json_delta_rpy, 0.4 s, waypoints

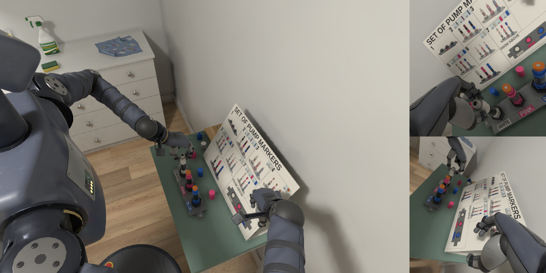R 519 -157 203, 0 0 -100, 34 94 0, 45, tips 15 16 124, 23 77 125, 6 77 125, -10 40 66, -22 40 60. L 406 203 123, -1 1 -100, -100 6 1, 17, tips 16 -31 124, 24 -64 125, 6 -63 125, -10 -40 61, -21 -40 54. Camera 243 -423 929, 26 63 -73, 91 -41 -3

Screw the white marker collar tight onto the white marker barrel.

{"right": {"position": {"x": 0.0, "y": 0.5, "z": 0.0}, "thumb": {"thumb_x": 0.1, "thumb_y": 0.1, "thumb_z": 0.0}, "index": {"index_x": 0.4, "index_y": -0.3, "index_z": 0.0}, "middle": {"middle_x": -0.1, "middle_y": -0.1, "middle_z": -0.1}, "ring": {"ring_x": 0.0, "ring_y": -0.1, "ring_z": -0.3}, "little": {"little_x": 0.4, "little_y": 0.0, "little_z": -0.6}}, "left": {"position": {"x": -0.7, "y": -0.3, "z": -0.5}, "rotation": {"roll": -0.6, "pitch": 0.1, "yaw": -40.4}, "grip": 0.02, "thumb": {"thumb_x": 1.9, "thumb_y": -24.5, "thumb_z": -9.6}, "index": {"index_x": -1.8, "index_y": 11.3, "index_z": -3.8}, "middle": {"middle_x": -0.2, "middle_y": 11.3, "middle_z": -4.8}, "ring": {"ring_x": 0.0, "ring_y": -0.5, "ring_z": -2.6}, "little": {"little_x": -0.4, "little_y": -0.8, "little_z": -2.9}}}
